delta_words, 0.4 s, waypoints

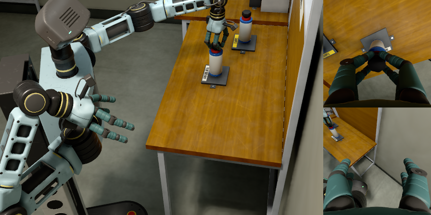R -166 709 732, 74 62 28, 43 -11 -90, 112, tips 19 -66 131, 19 66 131, -19 66 131, -19 -66 131. L 156 989 1429, 0 100 1, -62 0 -79, 8, tips 20 11 128, 19 -13 130, -19 -19 130, -19 19 131. Base. Camera 1156, -5 68 73, 100 7 0

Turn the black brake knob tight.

R away 1 tipaway 0 L left 1 up 1 cw 22 close 8t499487494i500526486m500529485r500469484 B500500500
